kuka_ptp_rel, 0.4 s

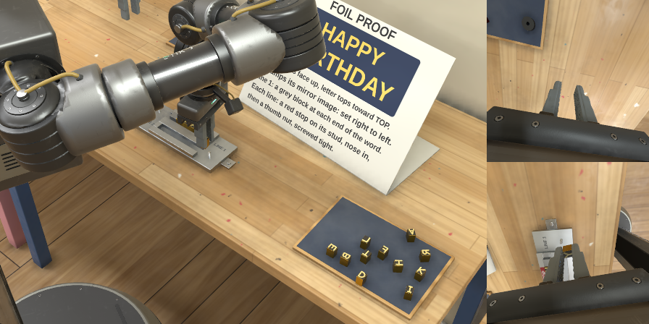R joints 101 9 -110 122 -69 -1 79, 394 -80 82, 0 -1 -100, -84 -54 0, 15. L joints 114 55 -122 129 -73 3 -86, 403 361 119, 0 0 -100, -91 -41 0, 23. Torso joints 767. Base. Camera -10 -1035 1055, 32 63 -71, 89 -45 1

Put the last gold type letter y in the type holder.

R: PTP_REL {A1 -2.21, A2 -14.36, A3 1.98, A4 -8.66, A5 -0.22, A6 1.13, A7 12.26}
R: GRIP(0.0)
L: PTP_REL {A1 -0.05, A2 -0.10, A3 0.01, A4 0.00, A5 0.02, A6 -0.03, A7 0.09}
